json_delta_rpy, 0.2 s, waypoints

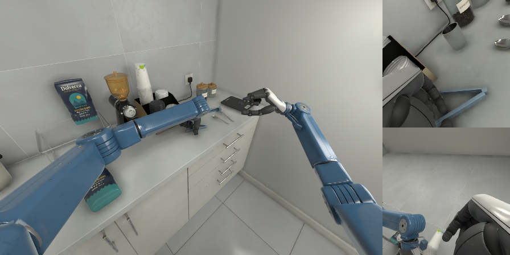R 836 -232 206, 7 92 -38, 4 38 93, 18, tips 21 39 176, 22 95 178, 9 62 105, -14 57 93, -30 56 84. L 897 30 -6, 0 0 -100, -89 -45 0, 2, tips 25 -50 152, 26 -85 153, 9 -61 96, -14 -57 86, -30 -57 77. Camera 147 2 587, 80 4 -60, 5 -100 0

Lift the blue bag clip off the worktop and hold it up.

{"right": {"position": {"x": 0.4, "y": -0.3, "z": 0.6}, "grip": 0.11, "thumb": {"thumb_x": 0.0, "thumb_y": 3.0, "thumb_z": 0.0}, "index": {"index_x": 0.0, "index_y": -3.0, "index_z": 0.0}, "middle": {"middle_x": 0.0, "middle_y": -1.0, "middle_z": 0.0}, "ring": {"ring_x": 0.0, "ring_y": 1.0, "ring_z": 0.0}, "little": {"little_x": 0.9, "little_y": 0.0, "little_z": 0.5}}, "left": {"position": {"x": -2.2, "y": -1.0, "z": -1.1}, "rotation": {"roll": 0.1, "pitch": 0.4, "yaw": -0.1}, "grip": 0.00, "thumb": {"thumb_x": 0.0, "thumb_y": -3.0, "thumb_z": 0.0}, "index": {"index_x": -0.1, "index_y": 2.1, "index_z": -0.2}, "middle": {"middle_x": 0.0, "middle_y": 0.0, "middle_z": -4.0}, "ring": {"ring_x": 0.0, "ring_y": -1.0, "ring_z": -4.0}, "little": {"little_x": 0.2, "little_y": -0.6, "little_z": -2.2}}}
